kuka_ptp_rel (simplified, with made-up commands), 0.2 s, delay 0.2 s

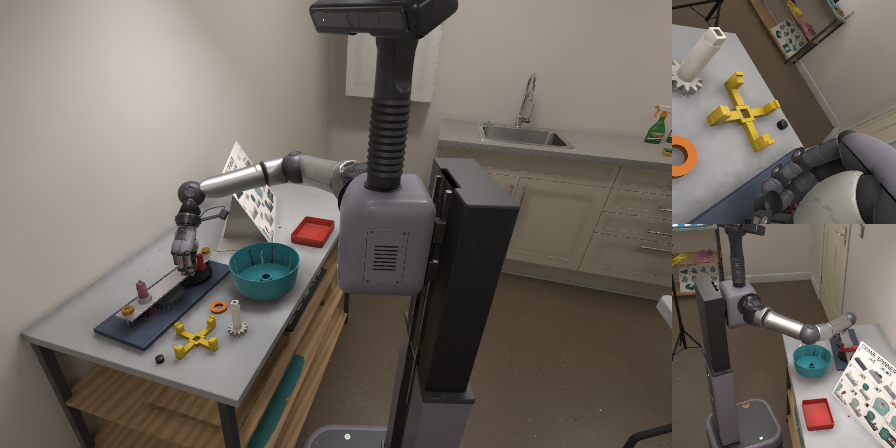R joints 79 56 91 81 -58 -65 -73, 514 -176 108, 1 2 -100, 4 100 2, 10, tips 13 27 104, 20 50 105, 5 49 106, -9 36 47. Torso joints 793. Base. Camera 136 623 688, 0 -88 -47, -100 -1 3

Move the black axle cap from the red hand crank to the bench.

PTP_REL {A1 -3.67, A2 -2.00, A3 -0.84, A4 -1.13, A5 -0.84, A6 3.36, A7 -2.85}
GRIP(0.0)
SET_thumb({thumb_x 0.0, thumb_y -1.7, thumb_z 0.0})
SET_index({index_x 0.2, index_y 1.0, index_z -0.2})
